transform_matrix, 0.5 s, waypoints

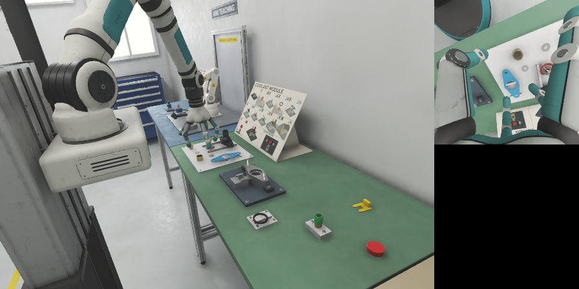R 392 352 111, 0 -1 -100, 96 29 0, 99, tips 0 -63 147, 113 -37 129, 32 45 147, -32 45 147, -113 -37 129. Base. Camera 161 -628 515, 27 88 -40, 94 -33 -11
matrix: -0.294 0.956 0.002 0.392 0.956 0.294 -0.007 0.352 -0.007 -0.001 -1.000 0.111; gripper: 0.099; thumb: 0.000 -0.063 0.147; index: 0.113 -0.037 0.129; middle: 0.032 0.045 0.147; ring: -0.032 0.045 0.147; little: -0.113 -0.037 0.129
base: 0.000 0.000 0.000

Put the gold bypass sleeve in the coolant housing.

matrix: -0.037 0.999 -0.001 0.381 0.999 0.037 0.002 0.390 0.002 -0.001 -1.000 0.053; gripper: 0.060; thumb: 0.000 -0.045 0.147; middle: 0.019 0.027 0.147; ring: -0.019 0.027 0.147
